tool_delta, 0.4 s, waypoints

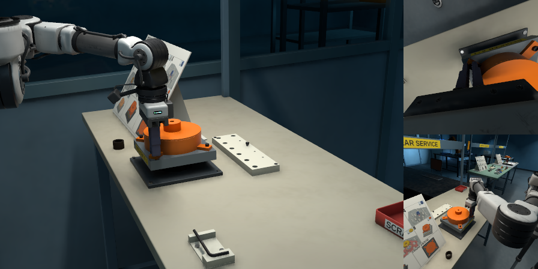R -121 406 1064, -1 100 0, -29 0 96, 8. Base. Camera 490, -1 33 94, 100 3 0

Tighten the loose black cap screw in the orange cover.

R500499499500500537515 B500500500
